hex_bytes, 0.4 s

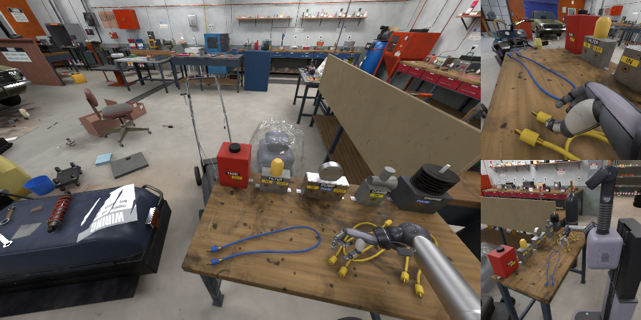R 332 578 217, -58 70 -43, -58 2 81, 14, tips 12 21 105, 13 58 105, 5 36 62, -9 34 55. Base. Camera 618, 0 64 77, 100 0 0

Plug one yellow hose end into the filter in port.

7AC8038D38057F37FAD25800800800800800800800800800800800800800800800
